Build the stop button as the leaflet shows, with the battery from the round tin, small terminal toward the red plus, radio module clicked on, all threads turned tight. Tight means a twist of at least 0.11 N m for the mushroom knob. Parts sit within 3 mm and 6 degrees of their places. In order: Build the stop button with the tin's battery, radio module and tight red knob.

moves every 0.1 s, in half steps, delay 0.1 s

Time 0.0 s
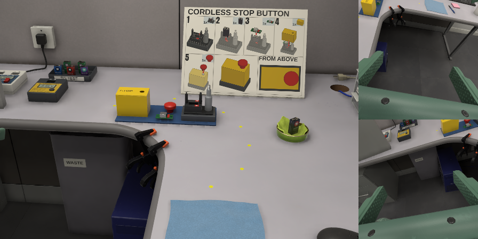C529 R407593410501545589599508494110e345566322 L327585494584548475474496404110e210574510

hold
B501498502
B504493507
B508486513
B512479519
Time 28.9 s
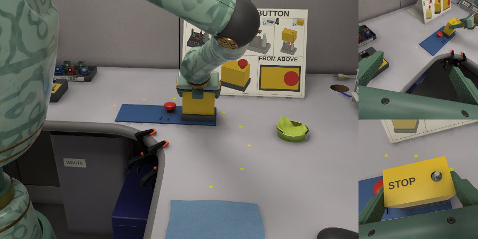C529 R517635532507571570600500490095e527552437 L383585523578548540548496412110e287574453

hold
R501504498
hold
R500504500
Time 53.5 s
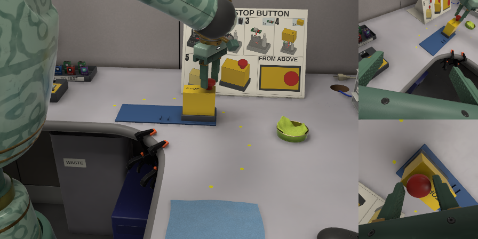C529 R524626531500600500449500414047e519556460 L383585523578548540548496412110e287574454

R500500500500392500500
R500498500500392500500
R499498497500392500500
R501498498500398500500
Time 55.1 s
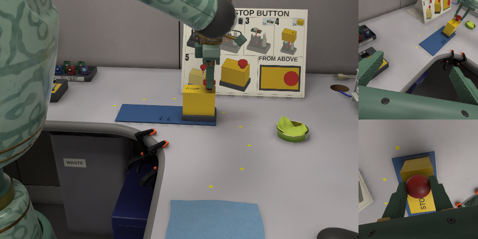C529 R524626530500600500487500401037e519556460 L383585523578548540548496412110e287574454

R500498500500602500500
R500498500500604500500
R500498500500604500500
R500498500500602500500
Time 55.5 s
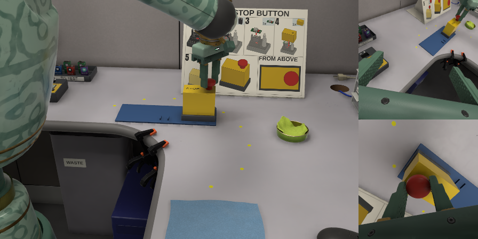C529 R524626530500600500422500438037e519556460 L383585523578548540548496412110e287574454

R500498500500602500500
R500498500500602500500
R502498501500602500500
R502498501500602500500
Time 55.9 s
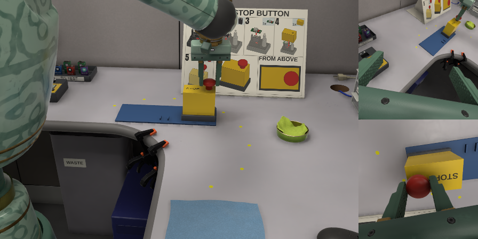C529 R524626530500600500400500510037e519556460 L383585523578548540548496412110e287574454

R502498501499602497500
R502498501499602497500
R502498501500602500500
R502498501500604500500
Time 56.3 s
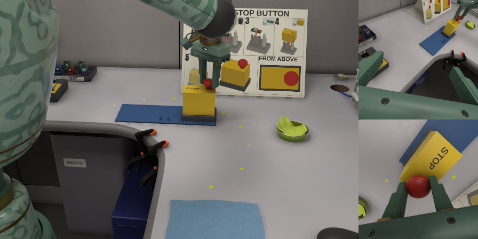C529 R524626530500600500435500576037e519556460 L383585523578548540548496412110e287574454

R502498501501602498500
R502498501501602498500
R502498501501602498500
R502498501501602498500
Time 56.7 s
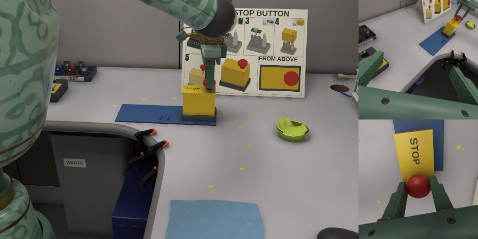C529 R524626531500600500507500600037e519556460 L383585523578548540548496412110e287574454

R503498499501602498500
R503498499500596500500
R503498499500560500500
R503498499501522498500
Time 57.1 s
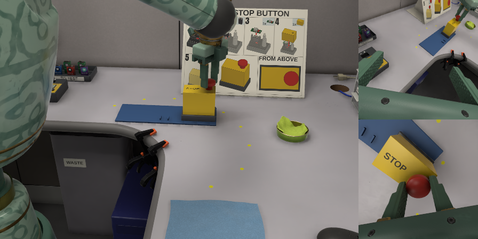C529 R524626531499600500570501571037e519556460 L383585523578548540548496412110e287574454

hold
hold
R501498498500498500510
hold
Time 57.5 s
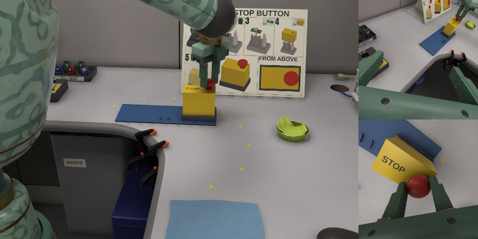C529 R524626531500600500573500568038e519556460 L383585523578548540548496412110e287574454

hold
R500500500
R500500500500492500500
R500498500500458500500
R500498500500420500500
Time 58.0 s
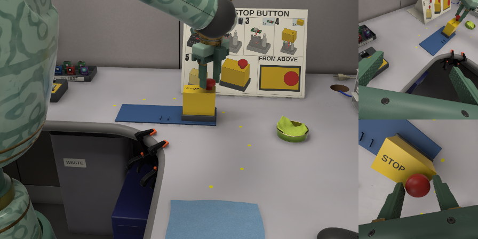C529 R524626530500600500572500569047e519555460 L383585523578548540548496412110e287574454

R500500500500400500500
R498500499500398500500
R498500499500398500500
R501498498500398500500
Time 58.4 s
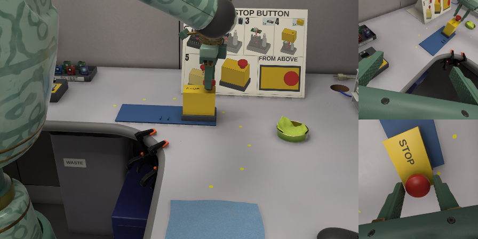C529 R524626531500600500512500599047e519556460 L383585523578548540548496412110e287574454

R501498498500396500500
R500500500500398500500
R500500500499398502500
R500500500499398502500
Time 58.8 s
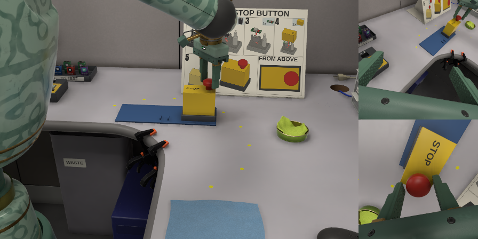C529 R524626531500600500439500580047e519556460 L383585523578548540548496412110e287574454

R500498500500398500500
R500498500500398500500
R500498500500398500500
R498500499500398500500
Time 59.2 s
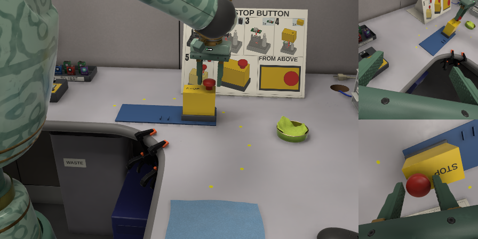C529 R524626531500600500403500524047e519556460 L383585523578548540548496412110e287574454

R499500497500398500500
R501500498500398500500
R500498500500398500500
R500498500500398500500
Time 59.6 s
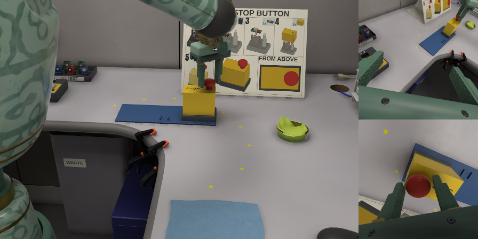C529 R524626530500600500413500450047e519556460 L383585523578548540548496412110e287574454

R500500500500396500500
R500500500500396500500
R500500500500398500500
R500498500500398500500
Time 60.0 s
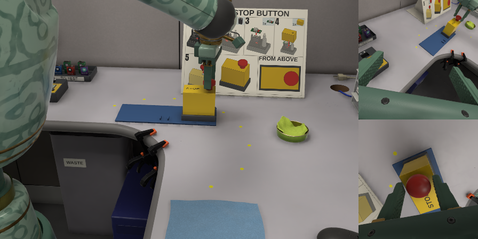C529 R524626531500600500473500404047e519556460 L383585523578548540548496412110e287574454

R498498499500398500500
R498498499501406503500
R501500498499442502500
R503500499500478500500
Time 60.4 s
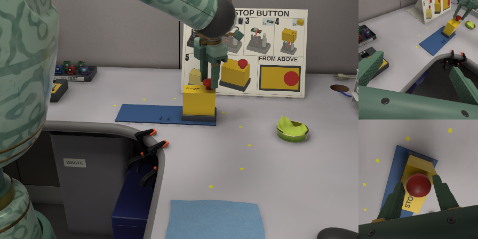C529 R524626531500600500554500416047e519556460 L383585523578548540548496412110e287574454

hold
R500498500500500500488
hold
hold
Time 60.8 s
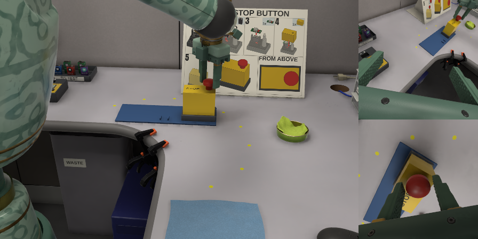C529 R524626531500600500562500422044e519556460 L383585523578548540548496412110e287574454

hold
R498500499501508498500
R498500499501544498500
R498500499500582500500
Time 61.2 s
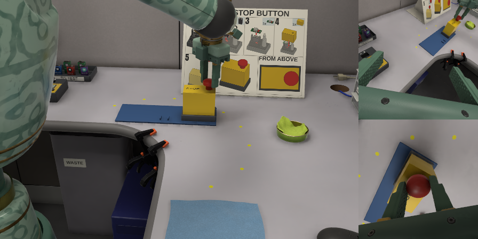C529 R524626531500600500560500420037e519556460 L383585523578548540548496412110e287574454

R498500499500600500500
R498500499500602500500
R500500500500602500500
R500500500500602500500
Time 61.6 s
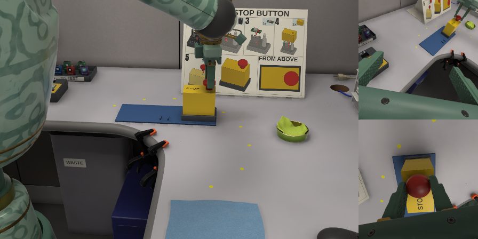C529 R524626531500600500497500400037e519556460 L383585523578548540548496412110e287574454

R500500500500602500500
R500500500500602500500
R500500500500602500500
R499500502500602500500
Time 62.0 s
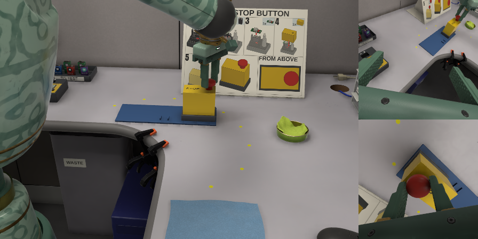C529 R524626530500600500428500430037e519556460 L383585523578548540548496412110e287574454

R499500502501602498500
R499500502501604498500
R500500500502604501500
R502498501502602501500
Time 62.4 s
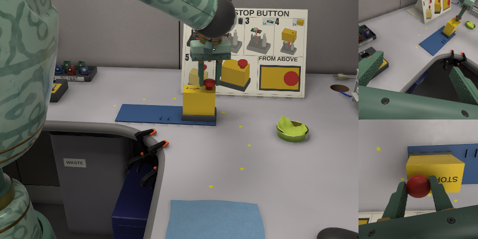C529 R524626530500600499400500500037e519556460 L383585523578548540548496412110e287574454

R502498501500602500500
R502498501500602500500
R502498501501602498500
R502498501501602498500
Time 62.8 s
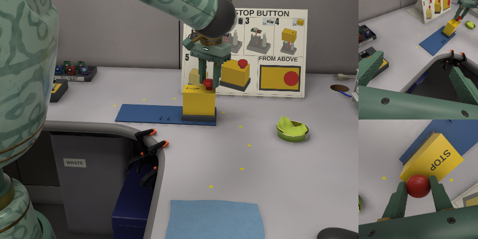C529 R524626530499600500422500563037e519556460 L383585523578548540548496412110e287574454

R502498501501602498500
R502498501500602500500
R502498501500602500500
R503498499500604500500
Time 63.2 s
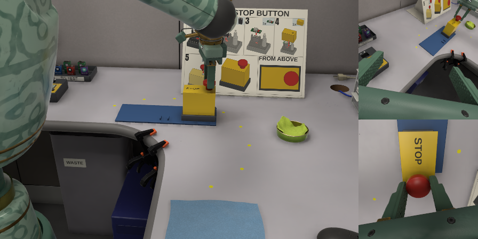C529 R524626531500600500497500600037e519556460 L383585523578548540548496412110e287574454

R503498499499604497500
R503498499498594499500
R503498499500560500500
hold
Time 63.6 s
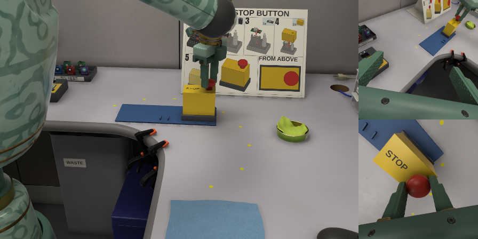C529 R524626531500600500560500580037e519555460 L383585523578548540548496412110e287574454

hold
hold
R501498498499500497510
hold
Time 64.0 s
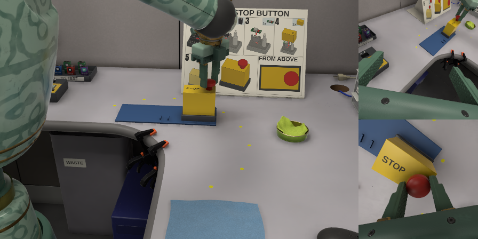C529 R524626531499600500573500568037e519555460 L383585523578548540548496412110e287574454

R500498500500498500500
hold
R500500500500476500500
R500500500500436500500
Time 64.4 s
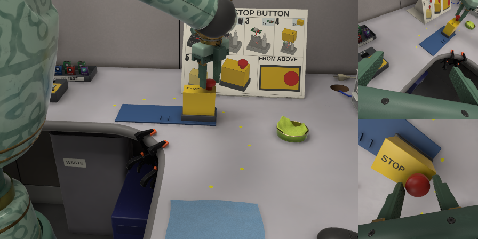C529 R524626531500600500573500568047e519555460 L383585523578548540548496412110e287574454

R498500499500408500500
R498498499500398500500
R501498498499398502500
R501500498499398502500
